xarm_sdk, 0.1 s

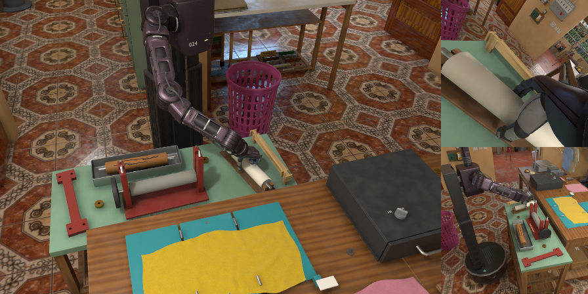R 532 -49 40, 0 0 -100, 6 100 0, 60, tips 13 3 104, 20 76 105, 5 76 105, -8 34 55, -18 33 50. Base. Camera 1332 -777 1080, -60 45 -66, 58 81 2
arm.set_servo_cartesian([531.7, -49.0, 39.8, 179.9, 0.0, 176.6])
arm.set_gripper_position(637)
arm.move_thumb(12.6, 3.1, 104.3)
arm.move_index(20.1, 76.0, 105.4)
arm.move_middle(5.3, 76.1, 104.8)
arm.move_ring(-8.4, 34.3, 55.0)
arm.move_little(-18.0, 32.8, 49.9)
base.move(0.0, 0.0, 0.0)

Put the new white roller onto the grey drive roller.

arm.set_servo_cartesian([531.6, -49.5, 38.3, 179.8, -0.1, 176.6])
arm.set_gripper_position(524)
arm.move_thumb(12.6, 9.1, 104.3)
arm.move_index(20.1, 71.0, 105.4)
arm.move_middle(5.3, 71.1, 104.8)
arm.move_ring(-8.5, 34.1, 56.6)
arm.move_little(-17.8, 32.9, 49.2)
base.move(-0.1, 0.1, 0.0)
